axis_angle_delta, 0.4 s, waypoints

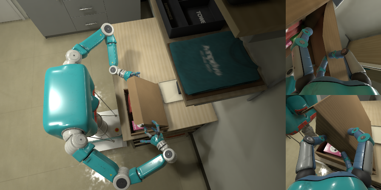R 454 -245 181, -37 86 -34, 68 0 -74, 58, tips 0 -30 123, 53 0 123, 0 41 123, -98 0 106. L 467 102 157, 81 -59 0, 59 81 -6, 0, tips 0 -8 111, 69 0 123, 0 -14 124, -98 0 106. Base. Camera 376 -457 1226, 7 39 -92, 98 -19 0

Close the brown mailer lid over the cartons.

right position: -0.6 0.0 -0.9; rotation: -0.06 -1.00 0.03 3.1; gripper: 5.7; thumb: 0.0 -0.1 0.0; index: 0.0 0.0 0.0; middle: 0.0 -0.2 0.1; ring: 0.0 0.0 -0.1
left position: -0.4 -0.1 -0.8; rotation: 0.71 0.67 -0.21 0.2; thumb: 0.0 -0.8 -0.6; index: 0.0 0.0 0.0; middle: 0.0 2.2 -1.3; ring: 0.0 0.0 0.0
base: 0.0 0.0 0.0
